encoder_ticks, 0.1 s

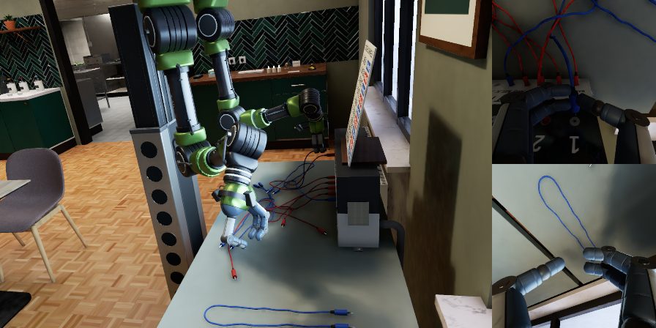R joints 45 -3 120 -34 -95 -114, 320 -537 211, 15 -6 -99, 47 88 2, 24, tips 0 -21 129, 12 20 130, -12 20 131. L joints -13 -3 111 -39 -102 -93, 463 201 155, 10 -5 -99, 13 99 -4, 5, tips 0 11 127, 12 -12 130, -12 -10 131. Torso joints 725. Base. Camera 510 -1214 679, -24 90 -36, 97 21 -11
2564,2012,3418,1658,971,752,24,0,-21,129,12,20,130,-12,20,131,1904,2019,3306,1599,882,989,5,0,11,127,12,-12,130,-12,-10,131,725,0,0,2048

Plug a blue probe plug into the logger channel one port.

2564,2012,3418,1658,971,752,25,0,-21,130,12,20,131,-12,20,131,1903,2020,3302,1599,885,990,0,0,5,123,12,-6,127,-12,-1,126,725,0,0,2048
